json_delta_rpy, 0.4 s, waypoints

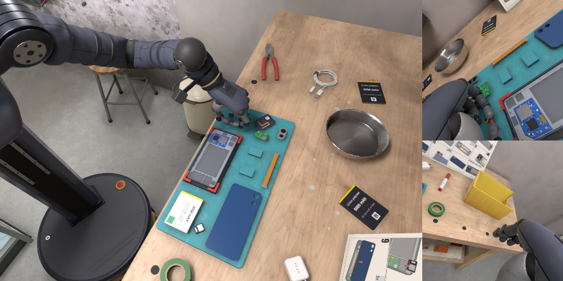R 373 13 280, 0 0 -100, 100 0 0, 96, tips 15 -12 123, 21 106 124, 4 106 125, -13 107 122, -28 104 102. L 384 524 31, 1 1 -100, -90 -43 -1, 2, tips 18 -34 106, 18 -58 108, 7 -44 64, -10 -41 57, -22 -41 52. Base. Camera 700 217 616, -45 33 -83, 66 75 -6

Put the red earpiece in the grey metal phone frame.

{"right": {"position": {"x": 0.2, "y": 0.3, "z": -0.1}}, "left": {"position": {"x": 4.0, "y": -29.8, "z": -10.4}, "rotation": {"roll": -0.1, "pitch": 0.2, "yaw": 1.0}, "grip": 0.00, "thumb": {"thumb_x": -0.2, "thumb_y": -4.6, "thumb_z": -2.1}, "index": {"index_x": 0.9, "index_y": 2.4, "index_z": -1.1}, "middle": {"middle_x": 0.0, "middle_y": -0.1, "middle_z": 0.0}, "ring": {"ring_x": -0.2, "ring_y": -0.2, "ring_z": -0.1}, "little": {"little_x": 0.6, "little_y": 0.8, "little_z": 0.4}}, "base": {"forward": 0.2, "left": 0.0, "turn_left": 0.0}}
